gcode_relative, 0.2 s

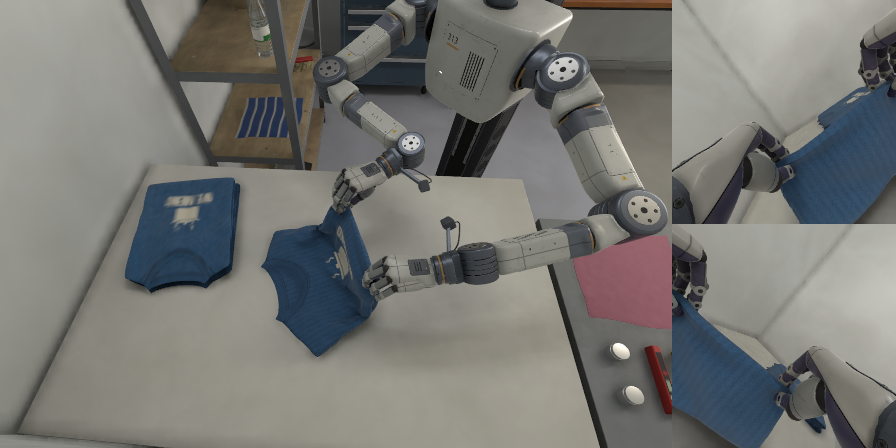R 604 76 950, 60 -12 -79, 78 -11 61, 2, tips 14 38 124, 22 54 126, 10 56 127, -13 47 121, -28 49 109. L 674 269 950, 51 -36 -78, -66 41 -63, 1, tips 19 -40 125, 22 -57 127, 5 -55 126, -11 -43 120, -28 -49 110. Base. Camera 904 462 1641, -32 -44 -84, -79 62 -2

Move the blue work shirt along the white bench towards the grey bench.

T1 G91 G1 X-22.6 Y8.3 Z-25.3 A0.1 B0.8 C0.4 S0.0
T2 G91 G1 X-23.2 Y8.7 Z-24.9 A0.2 B0.5 C-0.6 S0.0
